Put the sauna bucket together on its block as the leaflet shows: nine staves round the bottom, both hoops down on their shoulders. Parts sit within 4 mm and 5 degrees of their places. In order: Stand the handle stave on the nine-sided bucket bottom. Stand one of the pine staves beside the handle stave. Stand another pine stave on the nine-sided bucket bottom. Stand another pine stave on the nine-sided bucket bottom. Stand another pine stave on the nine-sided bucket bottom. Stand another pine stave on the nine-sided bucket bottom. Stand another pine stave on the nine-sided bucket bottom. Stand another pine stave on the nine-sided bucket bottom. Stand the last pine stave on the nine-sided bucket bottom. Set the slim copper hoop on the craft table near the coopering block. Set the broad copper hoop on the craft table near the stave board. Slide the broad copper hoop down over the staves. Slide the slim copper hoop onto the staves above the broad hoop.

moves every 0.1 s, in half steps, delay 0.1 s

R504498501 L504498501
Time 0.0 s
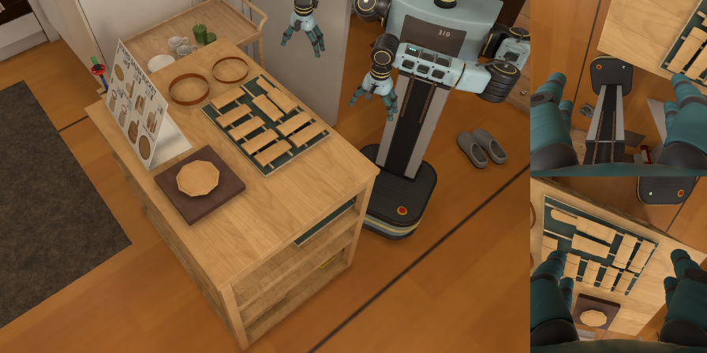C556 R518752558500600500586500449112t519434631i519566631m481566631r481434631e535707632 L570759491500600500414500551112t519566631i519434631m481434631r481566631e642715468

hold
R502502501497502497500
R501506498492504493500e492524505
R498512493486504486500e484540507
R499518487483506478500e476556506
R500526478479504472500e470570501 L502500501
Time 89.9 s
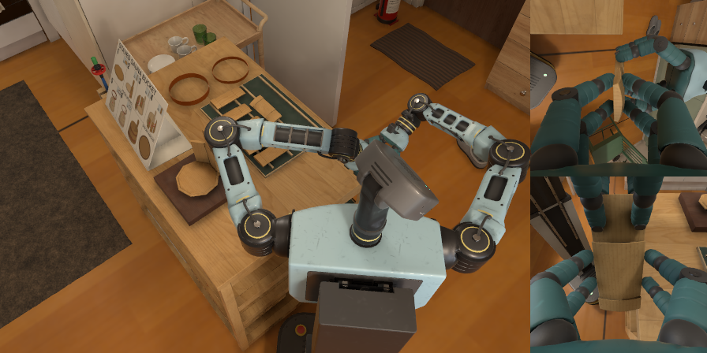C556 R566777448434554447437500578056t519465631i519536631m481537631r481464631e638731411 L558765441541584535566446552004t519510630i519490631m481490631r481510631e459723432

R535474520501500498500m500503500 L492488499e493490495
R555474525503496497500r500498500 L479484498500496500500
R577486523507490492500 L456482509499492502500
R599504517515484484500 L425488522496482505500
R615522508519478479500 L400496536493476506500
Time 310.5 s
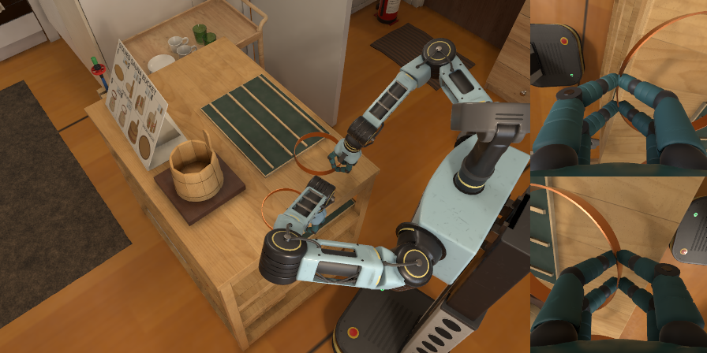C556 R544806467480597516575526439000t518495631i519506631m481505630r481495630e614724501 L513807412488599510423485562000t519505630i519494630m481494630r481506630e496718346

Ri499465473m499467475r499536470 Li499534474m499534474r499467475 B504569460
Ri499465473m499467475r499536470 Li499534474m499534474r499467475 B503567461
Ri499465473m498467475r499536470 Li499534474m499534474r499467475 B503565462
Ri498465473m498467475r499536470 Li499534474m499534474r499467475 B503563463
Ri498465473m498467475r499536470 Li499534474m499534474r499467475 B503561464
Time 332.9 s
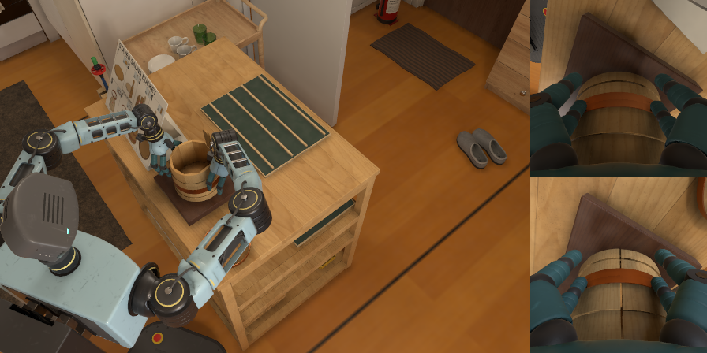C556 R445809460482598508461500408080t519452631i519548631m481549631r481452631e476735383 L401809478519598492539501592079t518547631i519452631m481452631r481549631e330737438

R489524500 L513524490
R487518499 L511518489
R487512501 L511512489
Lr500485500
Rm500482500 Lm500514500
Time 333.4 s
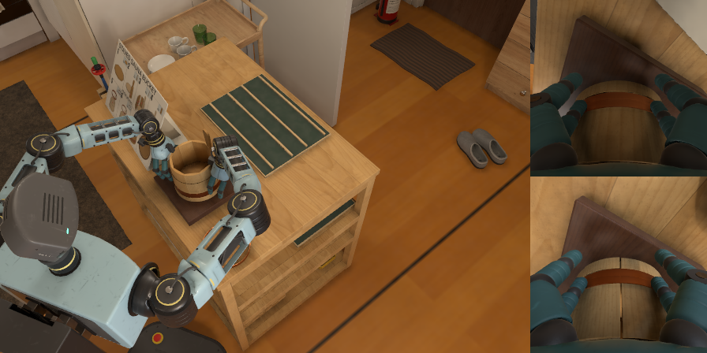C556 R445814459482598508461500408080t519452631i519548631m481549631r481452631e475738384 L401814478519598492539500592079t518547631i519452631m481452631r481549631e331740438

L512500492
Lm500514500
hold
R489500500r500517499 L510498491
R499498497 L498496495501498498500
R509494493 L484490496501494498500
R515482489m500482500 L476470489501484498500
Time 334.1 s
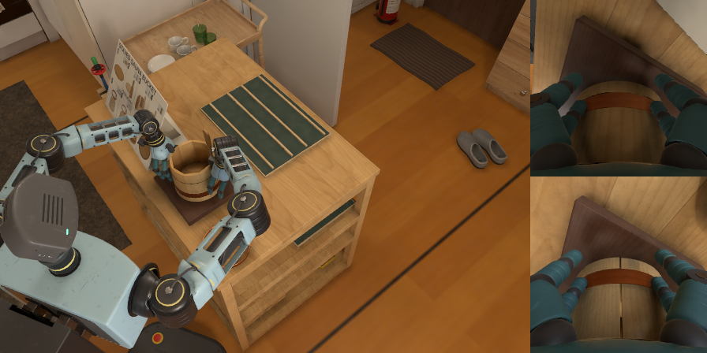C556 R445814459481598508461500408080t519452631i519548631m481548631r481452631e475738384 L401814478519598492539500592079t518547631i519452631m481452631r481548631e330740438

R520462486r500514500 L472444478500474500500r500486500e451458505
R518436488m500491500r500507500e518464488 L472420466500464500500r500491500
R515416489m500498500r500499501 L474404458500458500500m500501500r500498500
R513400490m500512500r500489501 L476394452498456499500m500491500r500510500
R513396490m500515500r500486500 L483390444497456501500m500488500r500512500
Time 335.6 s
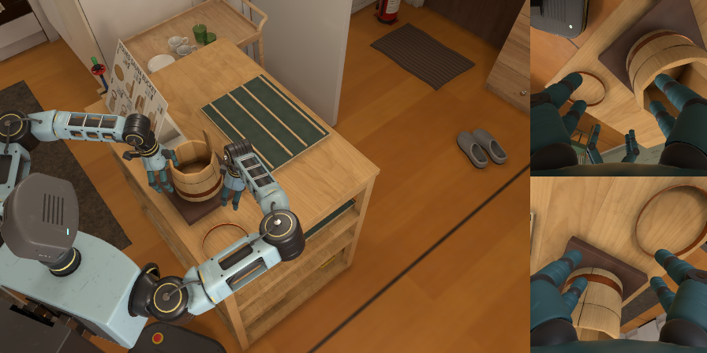C556 R461793433486599506467501406080t519452631i519548631m481548631r481452631e496725360 L410777439514599501508498600079t518547631i519452631m481452631r481547631e326714435

R539536395497492492500e531510415 L551588408500512506500
R537540394495492492500e525514418 L547596413500512506500
R535546398495492492500e520520420 L543602418500510506500
R532558405495490492500 L540606425500510506500
R526566427497490492500 L533608438500510506500
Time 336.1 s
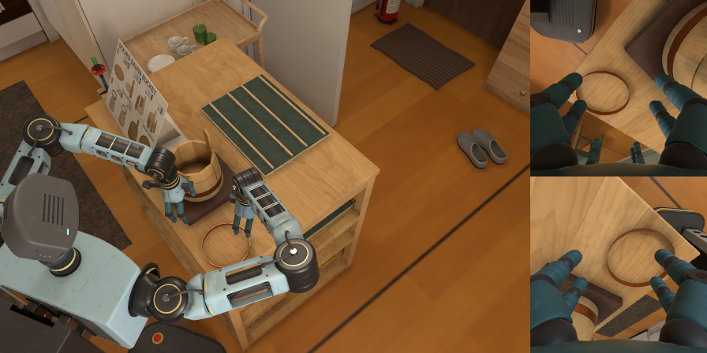C556 R469801413492600504472501404080t519452631i519548631m481548631r481452631e503727342 L421793422508600500516499599079t518547631i519452631m481452631r481547631e343719434

R516568448497492492500 L524606454500510504500
R508560469498494495500 L513590471501508503500
R502546484498496495500 L504568484501506503500
R498528493 L498540493
hold
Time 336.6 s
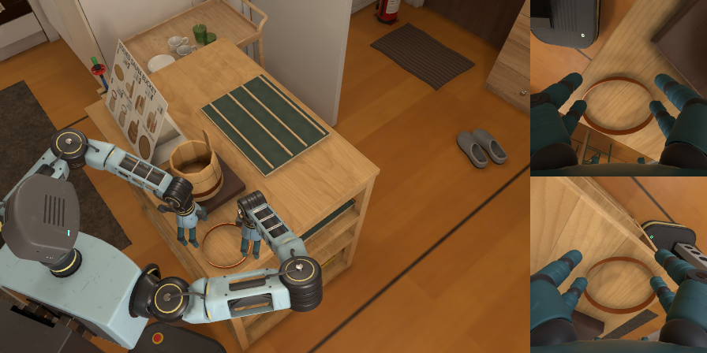C556 R474813402496600502477501403080t519452631i519548631m481548631r481452631e504731336 L426813413504600499522500598079t518547631i519452631m481452631r481547631e355729431

hold
hold
L498500499
hold
R498500499 L497502501
R498512499 L493512502
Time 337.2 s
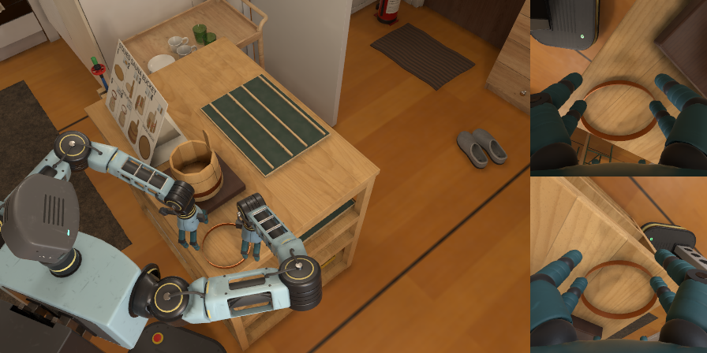C556 R474815402497600501478501402080t519452631i519548631m481548631r481452631e504732336 L426815412503600499522500598079t518547631i519452631m481452631r481547631e356730431

R496526499 L490526503
R496542499 L490542503e503516499
R496552499 L490552503
R496554500500500500500 L493556502
R496550500 L496552500
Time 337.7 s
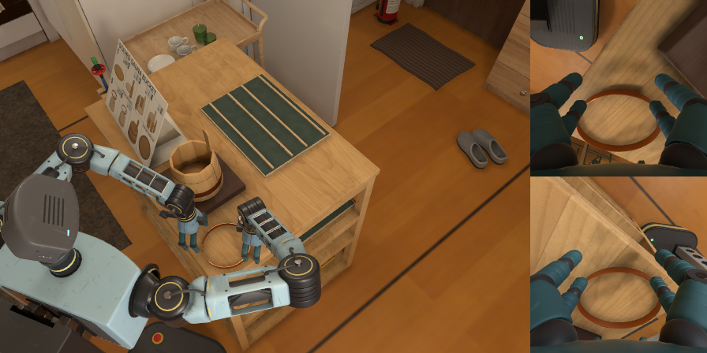C556 R473822402497600501478500402080t519452631i519548631m481548631r481452631e504734338 L425822413503600499522500598079t518547631i519452631m481452631r481547631e356733431

R489536500500500500500 L503538499
R485522501e497502520 L508522495
R480510503 L515510495
R480502503 L516504493
R484500502 L512500496
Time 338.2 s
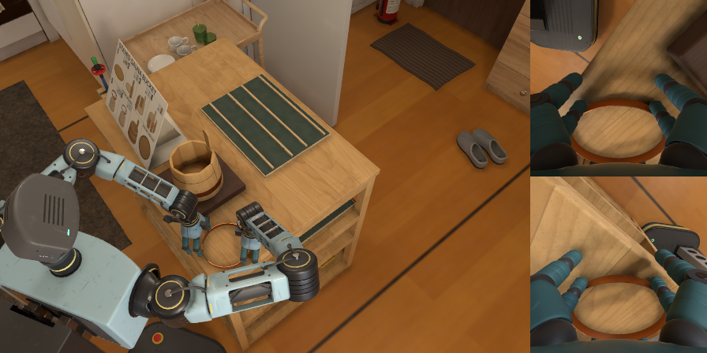C556 R471828403497600501478500402080t519452631i519548631m481548631r481452631e503735342 L427828413503600499522500598079t518547631i519452631m481452631r481547631e359737430

hold
R489498500 L505498498499500497500m500501500
hold
Rr500502500 Lm500502500
Lt500501500
R491494501 L503494497
R490480503 L502480501m500503500r500499499
R489458506502502501500m500498500r500503501 L502460505501502498500
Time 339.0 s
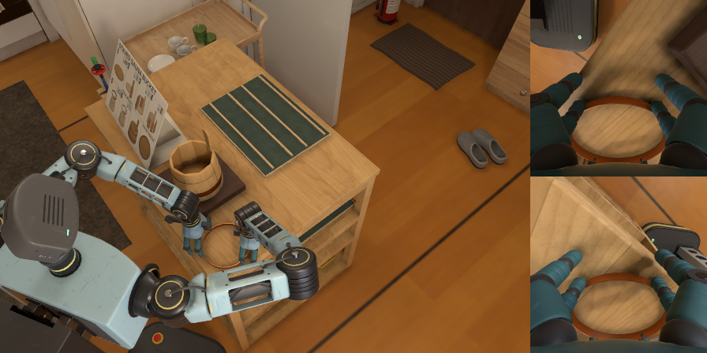C556 R471828403497600501478500402080t519452631i519548631m481549631r481451631e503735343 L427828413503600499523500597080t518548631i519452631m481451631r481549631e360738429

R485428511500504500500 L499428513r500498499
R482402512500506500500 L496402516501504498500m500503500r500498500
R481382516499506502500r500504501 L494382521498504499500
R480374518499506502500r500504500 L495372524498506499500r500497501
R479370522499506502500e498460499 L494368528498506499500m500504500
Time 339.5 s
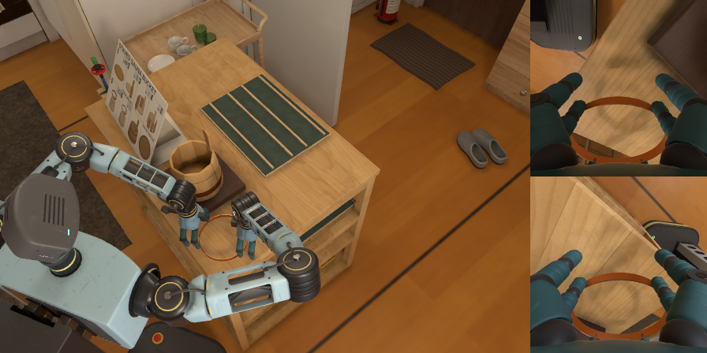C556 R470815405497600501476500403080t519452631i519548631m481549631r481451631e503732341 L426815416503600500525500597080t518548631i519452631m481451631r481550630e356730431

R477370526499506502500m500497500r500504500e494454510 L494368532501506498500r500496501
R474372535499506502500 L489372541
R470378544499506502500m500496500r500504500 L485376550500506500500m500504501
R463384557499506502500 L478384562r500496501
R459392568500506500500 L474392573498506499500m500505501
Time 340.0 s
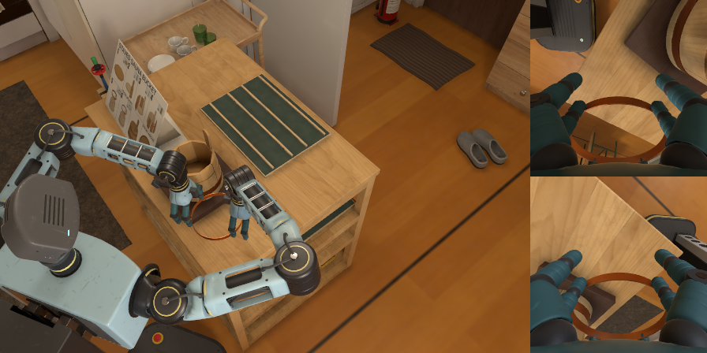C556 R467790410497600501472500404080t519452631i519548631m481549631r481451631e502723342 L424791423503600500529499596080t518548631i519452631m481451631r481549631e348719433

R454400579500506500500m500495500 L470400583r500496500
R452406584500506500500r500505500 L467404590499504497500r500495500
R451410588501506503500 L466410594501504498500
R449414592501506503500 L463416595500506500500
R445426597501506503500 L461426601m500506500
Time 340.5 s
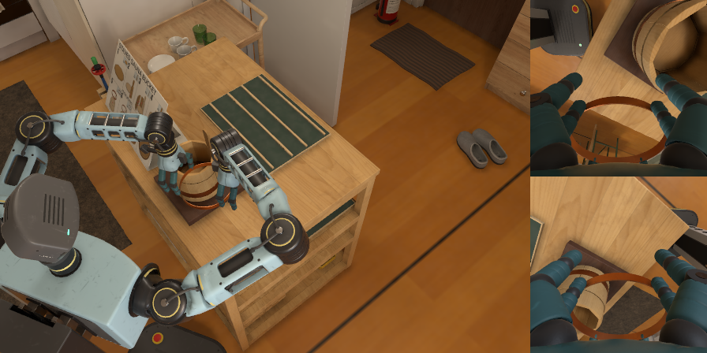C556 R460771425497600501468500405080t519452631i519548631m481549631r481451631e495715356 L418771440504600498533500595080t518548631i519452631m481451631r481549631e339713434

R443438602502506501500m500495501 L459438606500506500500
R440456610502508501500m500494501e411478598 L456454614
R439472614r500506501 L454470619501506498500m500506501r500494501
R438488615502508501500 L454486619
R440504610 L456504614503506499500
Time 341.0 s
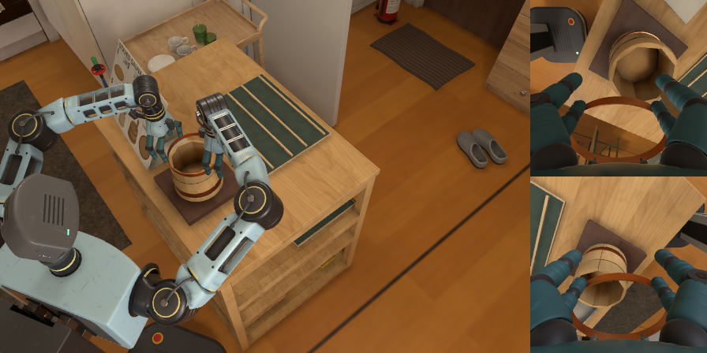C556 R451760446497600500464499407080t519452631i519548631m481549631r481451631e480710374 L409760462503600498536501593080t518548631i519452631m481451631r481549631e336712434

R452536580m500494501 L466536581m500507501
R465570546 L479572548
R478596519504502500500m500493501 L492596516r500493500
R488604504r500507501 L500604500
R490592498 L502590494
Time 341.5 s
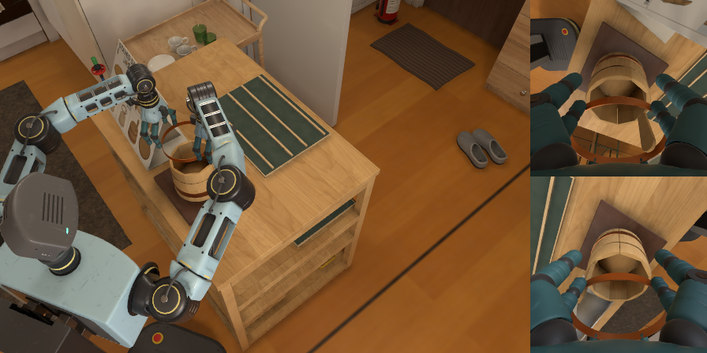C556 R443768461497600500462499408080t519452631i519548631m481549631r481451631e467716386 L402769478503600498539501592080t518548631i519452631m481451631r481549631e337718436

R491572496 L503570493
R490544498m500493500 L503544493m500508500r500493500
L503522493
Lr500493500
R493500497m500493500r500508500
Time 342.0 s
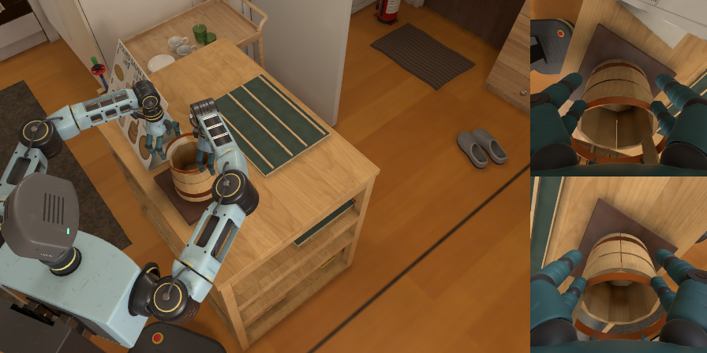C556 R443782461497600501462500408080t519452631i519548631m481549631r481451631e468721387 L402782478503600499539500592080t518548631i519452631m481451631r481549631e335724437

hold
Lr500492500
R494500498 L505500493r500492501
R495508496r500508501 L508508490m500508500
R498520493 L511520489m500509500r500492501
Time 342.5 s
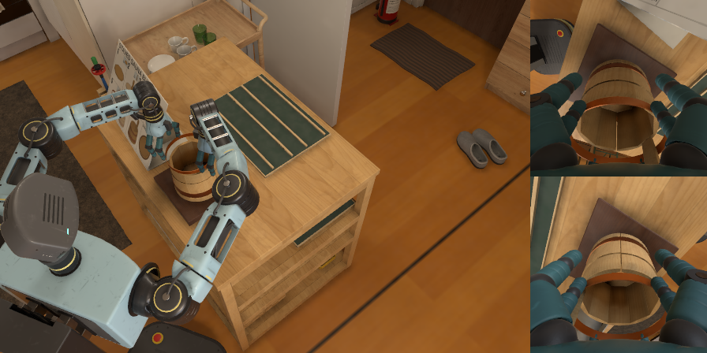C556 R443783461497600501462500408080t519452631i519548631m481549631r481451631e468721387 L402783478503600499539500592080t518548631i519452631m481451631r481549631e335724437

R498532493m500492501r500509501 L511532489
R496540494 L508540490e513514501
R494544498 L507544492m500509501r500491501
R492546499 L505544493
R492538499r500509500 L505538493
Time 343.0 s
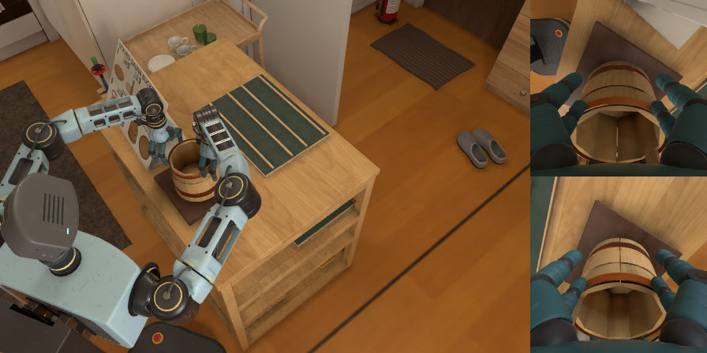C556 R443790460497600501461500408080t519452631i519548631m481549631r481451631e469724387 L402790477503600499539500592080t518548631i519452631m481451631r481549631e336726437

R492530499 L505530493
R493524497m500491500 L505522493
R493518497 L505518493
R493512497 L505512493r500491500
Lm500510501
